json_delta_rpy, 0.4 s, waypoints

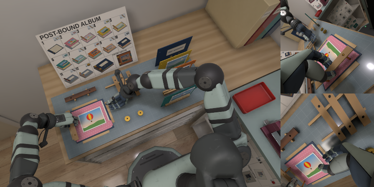R 475 132 83, -1 94 -35, 1 -35 -94, 17, tips 13 25 105, 18 55 106, 3 54 105, -10 54 102. L 456 329 61, 1 0 -100, -1 100 0, 16, tips 12 -25 104, 20 -54 105, 5 -54 105, -9 -36 48. Base. Camera 154 119 952, 33 -15 -93, -40 -92 1

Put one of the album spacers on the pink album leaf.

{"right": {"position": {"x": 0.1, "y": -0.1, "z": 0.0}, "thumb": {"thumb_x": 0.0, "thumb_y": 0.1, "thumb_z": 0.0}, "index": {"index_x": 0.0, "index_y": -0.1, "index_z": 0.0}, "middle": {"middle_x": 0.0, "middle_y": 0.1, "middle_z": 0.0}, "ring": {"ring_x": 0.0, "ring_y": -0.1, "ring_z": 0.0}}, "left": {"position": {"x": 0.0, "y": 0.5, "z": -1.4}, "rotation": {"roll": 0.0, "pitch": -0.1, "yaw": 0.0}, "grip": 0.02, "thumb": {"thumb_x": -1.0, "thumb_y": -7.0, "thumb_z": -2.0}, "index": {"index_x": -0.4, "index_y": 3.6, "index_z": -0.8}, "middle": {"middle_x": -0.5, "middle_y": 2.4, "middle_z": -0.8}, "ring": {"ring_x": 0.0, "ring_y": 0.0, "ring_z": -0.1}}, "base": {"forward": -0.1, "left": 0.2, "turn_left": 0.0}}
